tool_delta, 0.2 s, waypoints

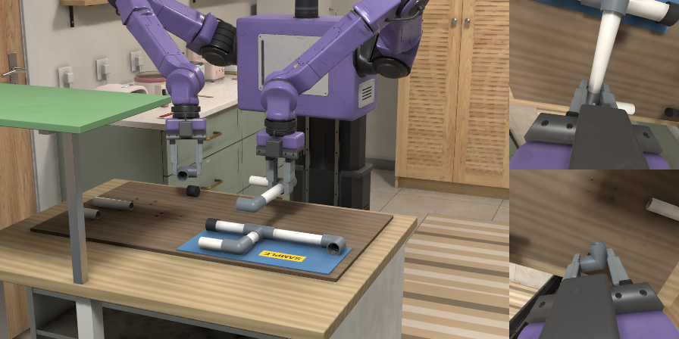R -166 514 1861, 0 97 -25, -100 -1 -5, 46. L 51 511 1702, 0 100 0, -91 0 41, 27. Base. Camera 595, 0 27 96, 100 1 0

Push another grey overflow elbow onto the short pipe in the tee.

R527461505514501450490 L500500500500500500473
